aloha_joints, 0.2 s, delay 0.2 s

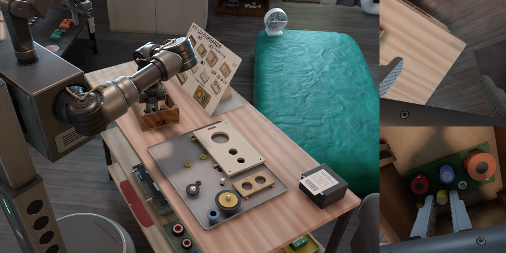R joints 99 6 -115 99 -65 5 -55, 489 -63 850, 0 0 -100, 83 -55 0, 21. L joints -39 140 44 100 -75 35 139, 504 384 1103, 0 0 -100, 0 100 0, 110. Torso joints 699. Base. Camera -400 -1089 1892, 57 52 -64, 68 -74 1
[-0.679, 2.447, 0.766, 1.749, -1.311, 0.607, 2.432, 1.00, 1.727, 0.110, -2.008, 1.722, -1.137, 0.089, -0.956, 0.19, 0.699, 0.000, 0.000, 0.000]

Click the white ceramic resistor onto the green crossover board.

[-0.681, 2.449, 0.767, 1.749, -1.310, 0.606, 2.435, 1.00, 1.857, 0.268, -1.971, 1.900, -1.175, 0.161, -0.877, 0.25, 0.699, 0.000, 0.000, 0.000]
